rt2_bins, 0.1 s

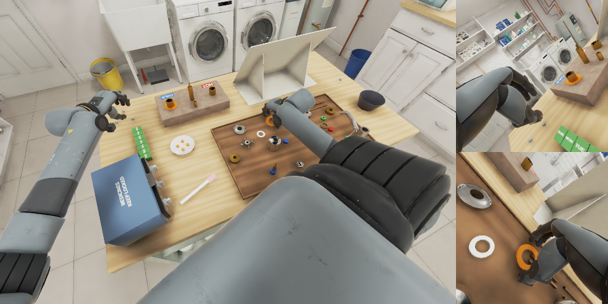R 413 -565 31, 0 -18 -98, 98 -20 4, 67, tips 17 5 124, 27 88 125, 6 88 124, -13 40 66. L 744 -79 148, 33 -33 -88, -62 63 -47, 32, tips 17 -23 124, 26 -71 125, 6 -71 124, -15 -71 121. Base. Head -40 57. Camera 104 -46 633, 42 -36 -83, -65 -76 0

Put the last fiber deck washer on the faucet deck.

0 128 128 128 128 128 128 95 128 131 128 128 125 127 128 125 128 128 128 128 128 128 128 128 128 128 171 128 128 128 128 128 128 128 128 128 128 128 128 128 128 128 128 128
